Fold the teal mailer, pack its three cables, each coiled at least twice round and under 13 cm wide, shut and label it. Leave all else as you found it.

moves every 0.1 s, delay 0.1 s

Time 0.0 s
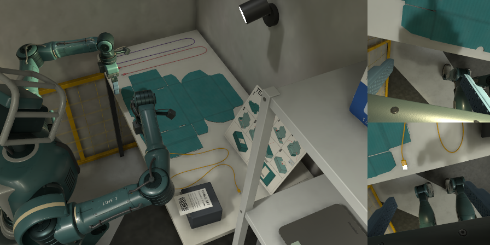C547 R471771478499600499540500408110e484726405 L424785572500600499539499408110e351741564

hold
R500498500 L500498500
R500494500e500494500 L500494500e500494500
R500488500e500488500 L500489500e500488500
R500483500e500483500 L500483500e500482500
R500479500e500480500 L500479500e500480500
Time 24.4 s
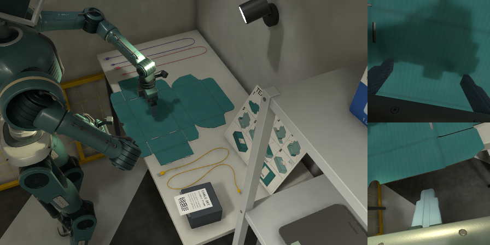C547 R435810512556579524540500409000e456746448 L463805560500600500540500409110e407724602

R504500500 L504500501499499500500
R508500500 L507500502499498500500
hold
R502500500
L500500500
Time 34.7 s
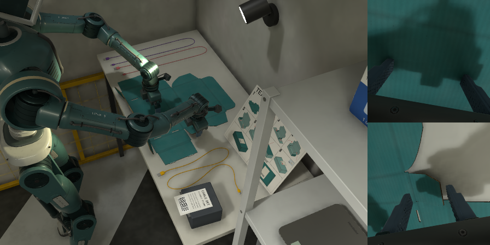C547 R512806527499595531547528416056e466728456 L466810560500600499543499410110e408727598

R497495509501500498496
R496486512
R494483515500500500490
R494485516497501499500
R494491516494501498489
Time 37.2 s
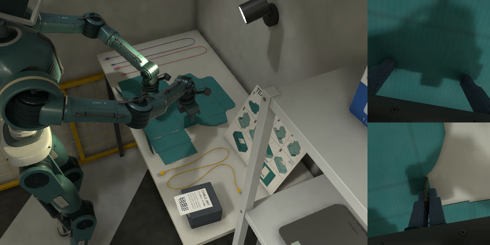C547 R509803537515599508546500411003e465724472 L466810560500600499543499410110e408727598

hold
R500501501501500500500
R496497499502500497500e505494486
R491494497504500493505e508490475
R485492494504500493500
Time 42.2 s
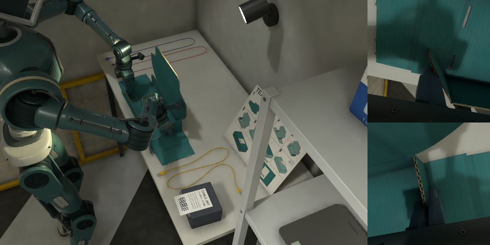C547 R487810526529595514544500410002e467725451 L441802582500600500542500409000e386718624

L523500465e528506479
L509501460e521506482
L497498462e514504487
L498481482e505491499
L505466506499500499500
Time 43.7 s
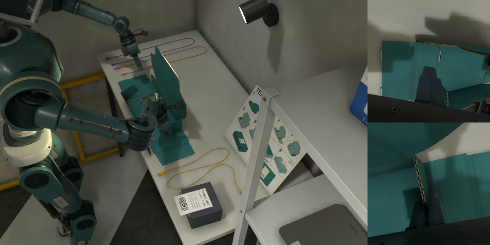C547 R487810526529595514544500410002e467725451 L454791606539583460525448418000e363720632

L538518516493503489500e526524485
L537521503495503492500e532523481
L529522484497502496500e528519482
L516520470499501500500e517512488
L492513473501500501500e493501502
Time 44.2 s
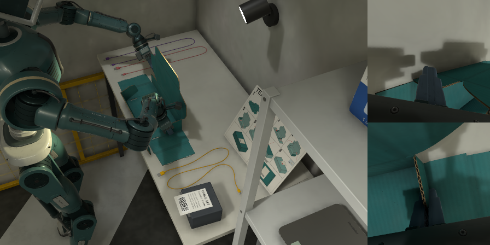C547 R487810526529595514544500410002e467725451 L470800605547573451516439423000e376731624

L472506482505499501500
L468503484510497502500
L476501477514495503500
L486500471515495504500
L494501468514495505500
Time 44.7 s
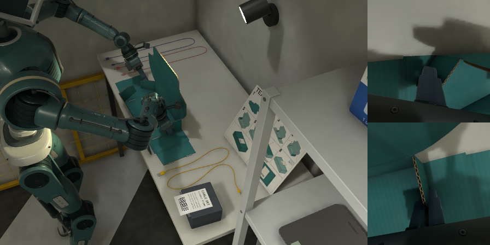C547 R487810527529595515546500411002e467725451 L456802592547583470523456413000e369721630

L503501468513495505500
L511501470514494505500
L522500473511495504500
L533500477
L526489485501499501500
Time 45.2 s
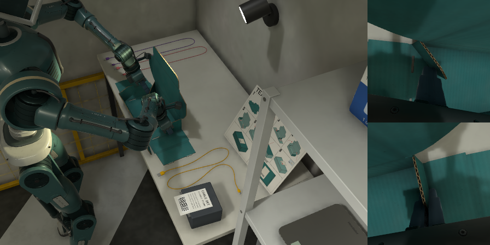C547 R487810527529595515546500411002e467725451 L464802577542590491532476409000e385724622

L504470495
L486464507500500503513e489477515
L478476519500499509500
L475491527501499515528
L474498532501499517500
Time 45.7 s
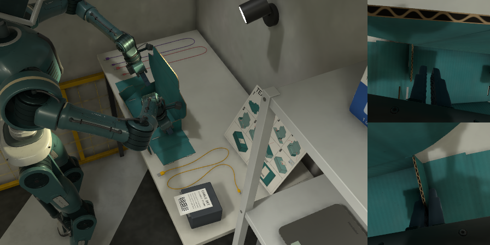C547 R487810527529595515546500411002e467725451 L458789582530595492536481409017e382715626

L473500534501498517525
L474501535501498517500
L477510533501499515515e493495504
L481524530500499510500e492502503
L485537528500499505506e493510501
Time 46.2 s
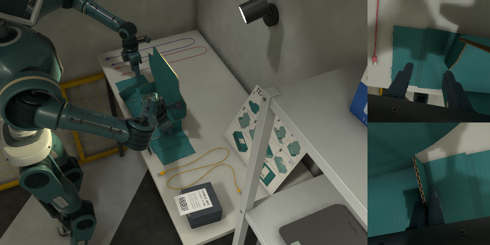C547 R487810527529595515546500411002e467725451 L444793599505600493542492409050e377713629

L488545527
L492537521
L496519510
hold
hold
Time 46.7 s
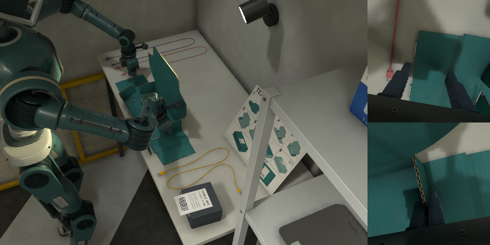C547 R487810527529595515546500411002e467725451 L440807607503600494542493410056e374718629

hold
hold
L503501501
L503502501
L503502500
hold
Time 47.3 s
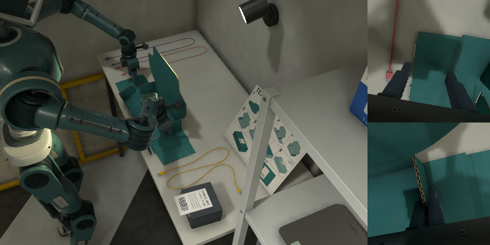C547 R487810527529595515546500411002e467725451 L440807607503600494542493410056e375718629

hold
hold
L492504497500498500500
L485507495500496500500
L488511496
L496512498500498501500
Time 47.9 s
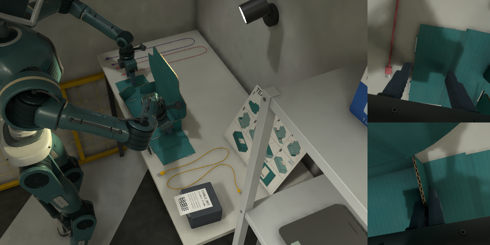C547 R487810527529595515546500411002e467725451 L436808606504600494546493411056e372719630

L500509499
L501505500500500500500
hold
hold
L502504497
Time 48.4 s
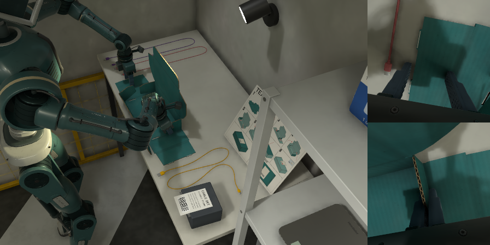C547 R487810527529595515546500411002e467725451 L436810605503600495547494412056e372720629

L504502495
L505502492
L505501492
L504496494
L504490493
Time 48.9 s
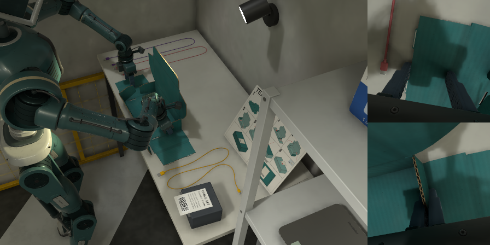C547 R487810527529595515546500411002e467725451 L436810604503600496547495412057e373720629

L505484492495500498500
L506481491491501496500
L508480488489501494500
L510479485488501494500e490492505
L511481483489501494500
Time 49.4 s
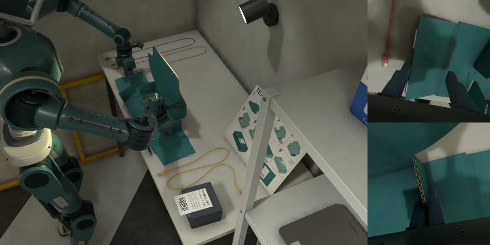C547 R487810527529595515546500411002e467725451 L437801602508599486546484413058e368716632

L510486484491500495500
L502497500
L493509517497501499500
L492519520
L495525513
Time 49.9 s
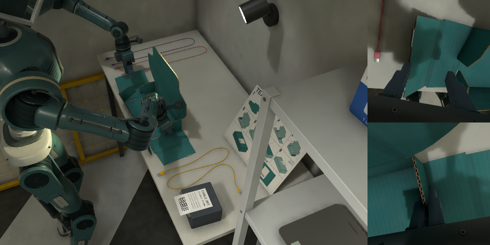C547 R487810527529595515546500411002e467725451 L437798603512596477545473415056e364716633

L500523502
L503517496
L505506494
L506496493500500500496
L508487489
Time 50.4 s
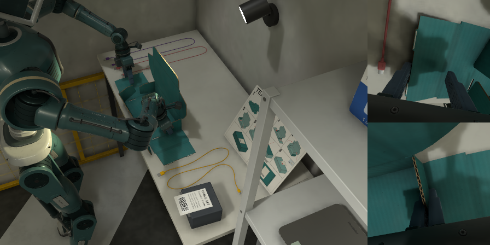C547 R487810527529595515546500411002e467725451 L436806603512596477545473415057e365719632

L510483485499500499485
R498514499 L512486481501500500500e511493499
L510492482504501502487
L508500487509501505500
L506506491512500507492
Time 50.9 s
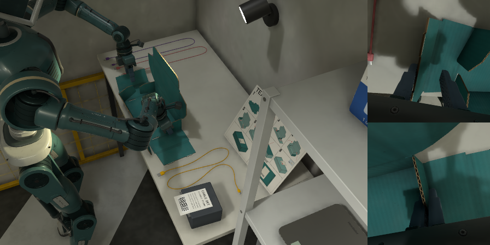C547 R487810527529595515546500411002e467725451 L440799597510598482545479413032e372716630

L505509494513500507500
L504510497512500506500
L502507499507500504500
L502503500
L502501500501500500500
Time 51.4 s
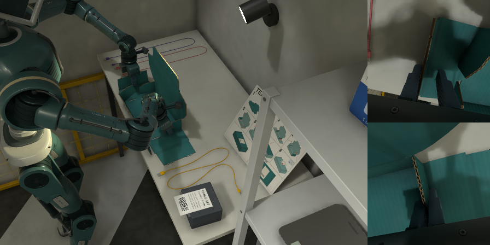C547 R487810527529595515546500411002e467725451 L441803595500600500546500411026e381717626

L502501500
hold
L501502501500500501495
L499502503
L498502505499500500495
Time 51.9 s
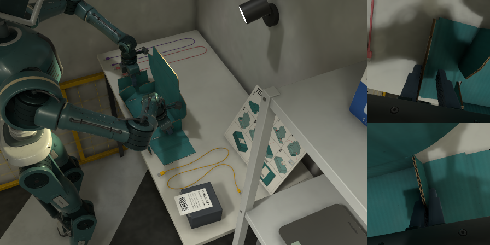C547 R487810527529595515546500411002e467725451 L441803595500600501547501411021e381717626

L499502504499500500495
L500502501500500500496
hold
L501502500500500501495
hold
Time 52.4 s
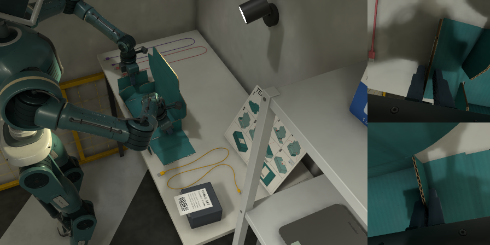C547 R487810527529595515546500411002e467725451 L440803596501600500547500412010e380717627

L502501500500500500497
hold
L502501500500500500497
hold
L502499500
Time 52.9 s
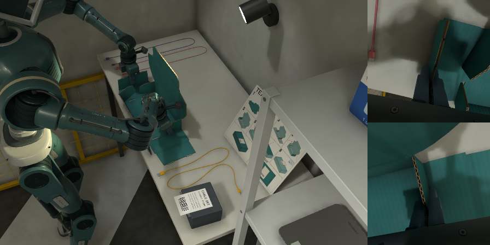C547 R487810527529595515546500411002e467725451 L440803596500600500547500412002e380717627

L503489498500500500505
L505478494
L508473489
L511474483e509489498
L514477477e514489495
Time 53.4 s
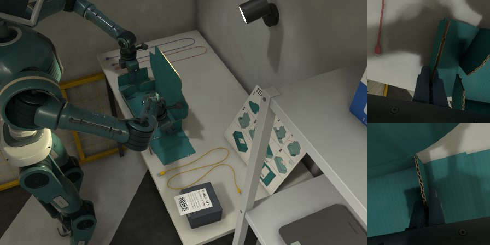C547 R487810527528595516545502411003e467725451 L441795594499600502547502412002e382713627

L515481474
L514488475
L514493476
L509497485
L505499494499501500510
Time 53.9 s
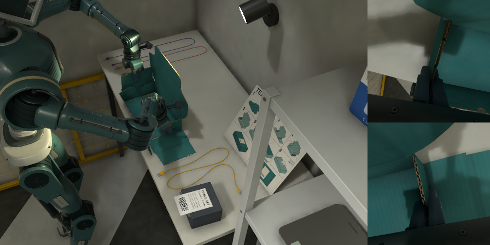C547 R487810527529594515545500411002e467725451 L448787582500600501547501412002e390712623

L502499499
L501498502498500499517
L498495507494500497500
L495493512490500495510
L493492515486500493500
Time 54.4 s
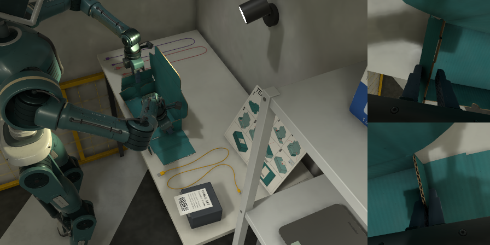C547 R487810527529594515545500411002e467725451 L447785583503600495546494412028e384711626

L493493517484500492506
L492498518483500492500
L491503518483501492505
L491505519483501492500
L492506520483500492500
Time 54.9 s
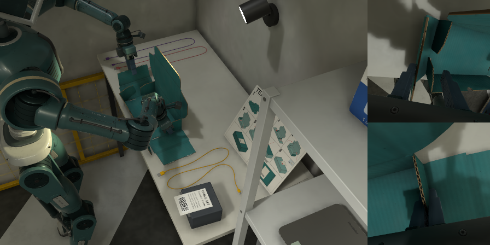C547 R487810527530594515545500411002e467725451 L442783592518592466542461418042e362714634

L491509520483500492500
L490512520483500492497
L490516521484500492500
L490520521484500492495
L492528515483501491500
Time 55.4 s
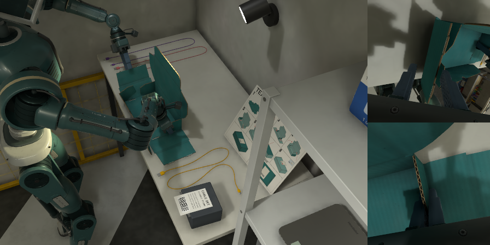C547 R487810527530594515545500411002e467725451 L437788603532573440534432435035e351720633

L496532510484501491496e506526491
L499522504490500495500
L501508501
hold
L501501501501500500500
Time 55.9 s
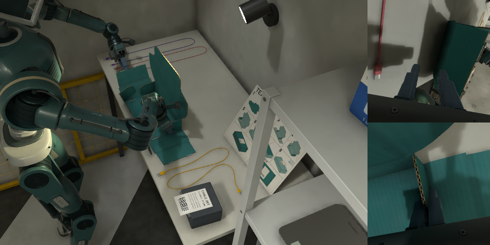C547 R487810527529594515545500411002e467725451 L435798607539557428527418449030e353728631

hold
L501501498500500500506
L503499488
L505497477499500500509
L506496471
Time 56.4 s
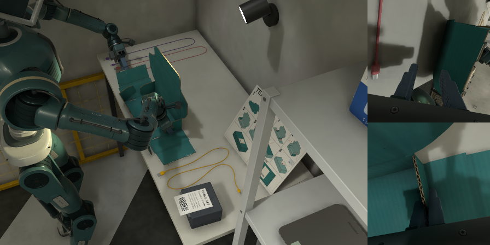C547 R487810527530594515545500411002e467725451 L435797603539557428526418449041e352728631

L506496471499501500507
L505495471
L504494471499500500506
L503493472
L503494472500500500504e503496501
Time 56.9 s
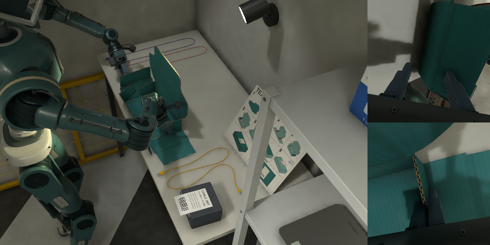C547 R487810527530594515545500411002e467725451 L438794587539556427526417450055e351727631

L507495472
L511496474
L511498480504500502500
L509501486509500505494
L506503492512500507500
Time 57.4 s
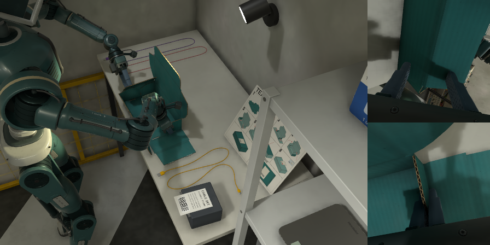C547 R487810527529594515545500411002e467725451 L441792574538560429528420447057e357725631

L503506497516500509491
L501510501523500512500
L500515504528498515505
L497518504524488515500
L496519500516477511506e523493494
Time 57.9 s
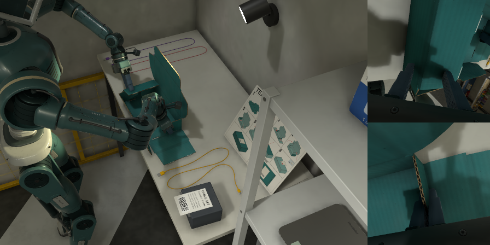C547 R487810527529594515545500411002e467725452 L441793574524587458542451423051e371714631

L493521498510467509500e512502496
L493520494505461507506
L493520491503459506500
L496519487503459506505
L498519485502460507500
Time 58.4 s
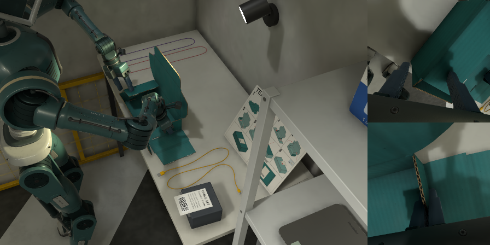C547 R487810527529594515545500411002e467725452 L436794573534593485585463462066e370717631

L501518483501461507496e527527481
L505517482500461506500e528530478
L506517483499462506489e521541473
L509517485498470504500e510547472
L508517488499480503484e499548472
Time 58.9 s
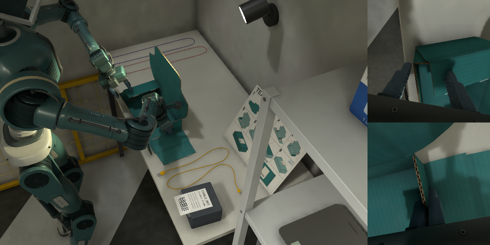C547 R487810527530594515545500411002e467725451 L437793567534593512588464530051e378734621

L510516492499490502500e496537478
L511517495498497503484e497523484
L511521496493501513500e501517485
L509525497487502524493e509511486
L505531498485503526500
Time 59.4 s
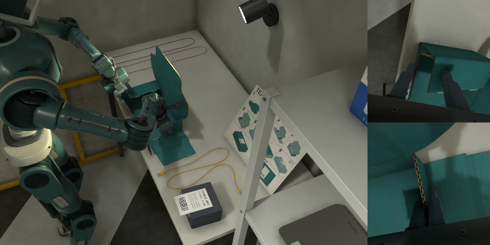C547 R487810526530594514544500410003e467725451 L439793566525596515584471545043e377744614

R504504500500500501500 L503500503500500501507
R504504500 L499496505
hold
hold
hold
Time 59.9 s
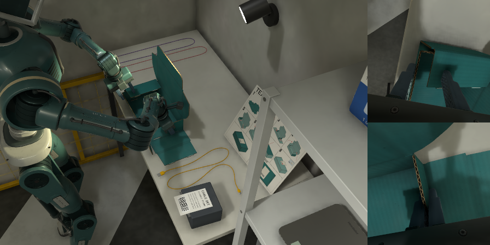C547 R488810526530594514544500410002e467725451 L440794566526595515584470545043e377744614

hold
hold
hold
R500506499 L499504500501502497503e493505499
R500509499 L500505500503505492507e485511498
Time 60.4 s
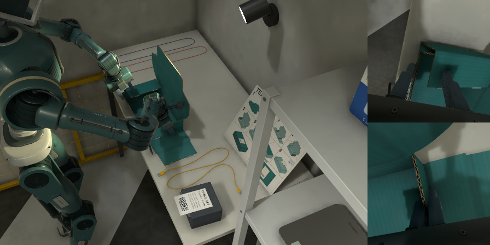C547 R488810526530594515544500410002e467725451 L440794566527595515584469544046e376745614

R499511499 L501506500504507490500e480514497
R499513499 L502506501504507491492e480513497
L503504501503504494500e486510497
L504503502501501496486e491508496
L504503501501500497500e494508496
